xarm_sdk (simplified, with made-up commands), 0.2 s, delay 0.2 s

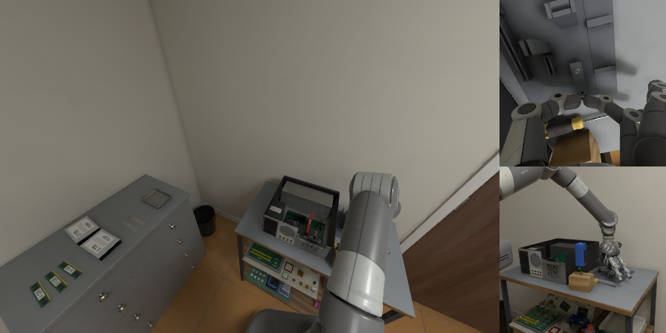R 566 -376 838, 0 0 -100, -65 -76 0, 2, tips 0 -15 157, 30 116 164, 0 11 159, -30 114 165. Base. Camera 26 166 1701, 79 9 -61, 11 -99 0
arm.set_servo_cartesian([565.6, -376.2, 837.6, -180.0, 0.0, -40.5])
arm.set_gripper_position(11)
arm.move_thumb(0.0, -14.7, 157.4)
arm.move_index(30.3, 116.3, 164.2)
arm.move_middle(0.0, 10.6, 159.5)
arm.move_ring(-30.3, 113.9, 165.5)
base.move(0.0, 0.0, 0.0)

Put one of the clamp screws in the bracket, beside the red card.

arm.set_servo_cartesian([565.9, -375.4, 860.0, -180.0, 0.1, -40.5])
arm.set_gripper_position(0)
arm.move_thumb(0.0, -9.7, 155.3)
arm.move_index(30.3, 107.2, 170.0)
arm.move_middle(0.0, 3.7, 156.5)
arm.move_ring(-30.3, 100.3, 174.0)
